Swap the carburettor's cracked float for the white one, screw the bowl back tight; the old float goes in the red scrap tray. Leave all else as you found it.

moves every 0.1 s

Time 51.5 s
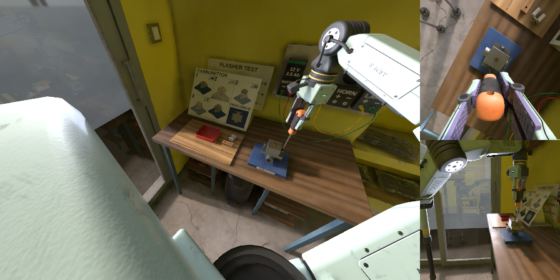C544 R578576354498600500504500600031e587538267

R501500502500563500500e498496498
R501500502501561500500e501502500
R502500502500562500500e500500500
R502500502500561500500e501503501
R502499501500562500500
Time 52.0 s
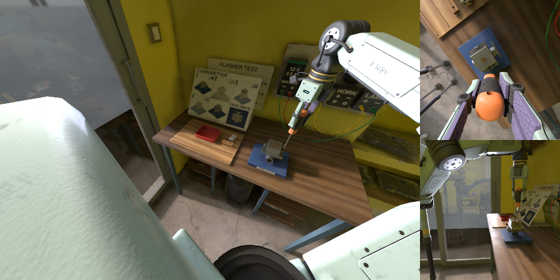C544 R579576355499600502592500539031e587538267

R502500500500562500500e501502500
R502499500500563500500
R502501500500562500500e502504501
R502499499500562500500
R502500498500562500500e501501499
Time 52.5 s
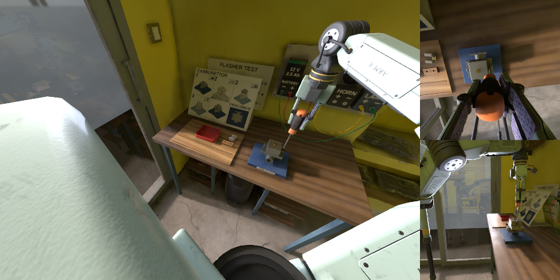C544 R580576355501600501575500434031e587537267

R502499498500562500500e499499499
R501501498500563500500e499499499
R501500498500562500500e499499499
R500499498500557500500e501502500
R500500498500538500500
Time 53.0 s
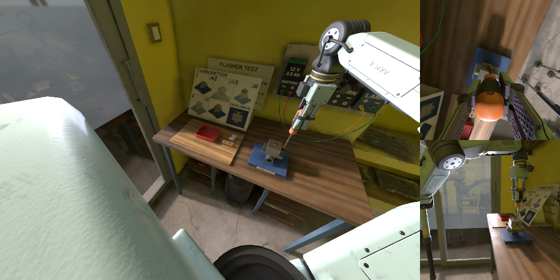C544 R580576354502600500476500403031e587537267

hold
hold
R500499500500500500500
R500500500500503500500
R499503500500513500500
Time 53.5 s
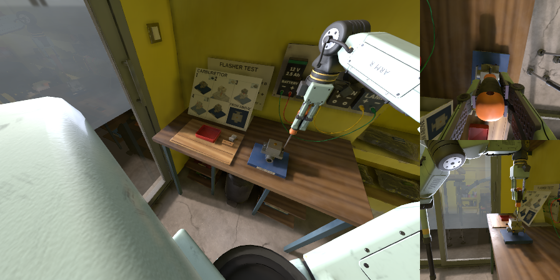C544 R580576354502600499462500408031e587537267

R499506499500518500500
R500504500500492500500
R501504502500459500500
R501504503499441500500
R500504503500437500500
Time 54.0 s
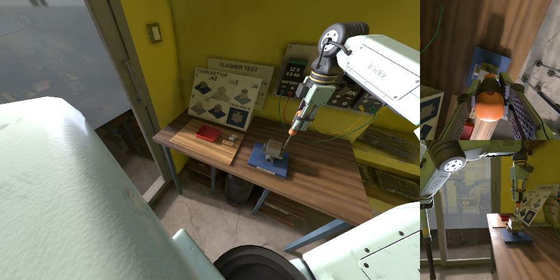C544 R580577354502600500496500400031e588539268

R499504502500437500500e508520505
R499504502500436500500e507520506
R499504502500437500500e506518506
R498504502500436500500e504513504
R498504502500436500500e501502500
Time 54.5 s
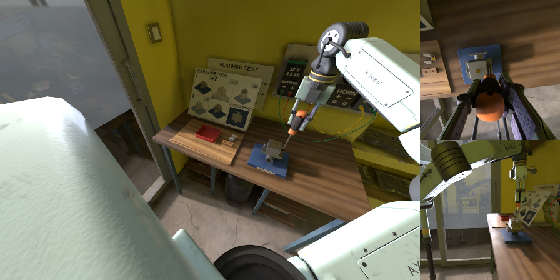C544 R579577355501600502588500453031e591547270

R498504501500438501500
R498504500500438501500e501501499
R498504500500436501500e501502499
R498504499500438501500e502505500
R498504499500437500500e501502499
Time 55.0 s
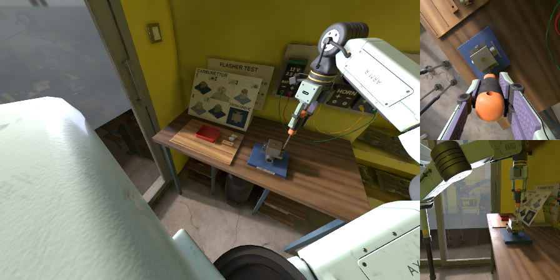C544 R578577355499600502581500559031e591547270

R499504498500437500500e501502501
R499504498500436501500e500498498
R500504498499437501500e500500500
R500504498499436500500e501504501
R501504498500437500500e501502500
